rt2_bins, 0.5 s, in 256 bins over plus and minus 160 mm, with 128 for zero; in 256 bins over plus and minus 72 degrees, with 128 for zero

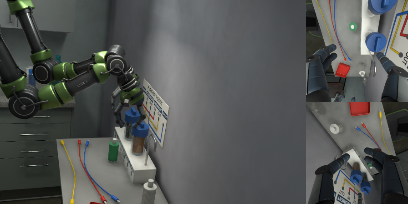R 607 -149 328, 0 0 -100, -98 19 0, 35, tips 0 -27 145, 12 25 146, -12 25 146. L 598 55 315, 0 0 -100, 99 14 0, 97, tips 0 58 146, 12 -57 147, -12 -57 147. Base. Camera 541 -1306 881, 12 92 -36, 99 -7 13

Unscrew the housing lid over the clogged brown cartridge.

0 129 127 116 128 128 128 184 128 128 128 128 128 128 128 128 128 128 129 115 128 128 128 57 128 128 128 128 128 128 128 128 128 128 128 128
